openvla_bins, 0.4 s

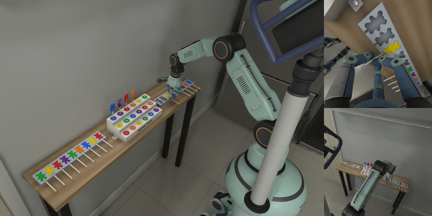R 56 -74 1442, -13 73 67, 29 -62 73, 12, tips 0 -17 147, -6 -4 134, -15 8 147. Base. Camera 908, 9 -77 -64

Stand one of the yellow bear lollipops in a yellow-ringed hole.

133 130 138 119 133 122 22 128 128 128 128 128 128 128 128 128 128 128 128
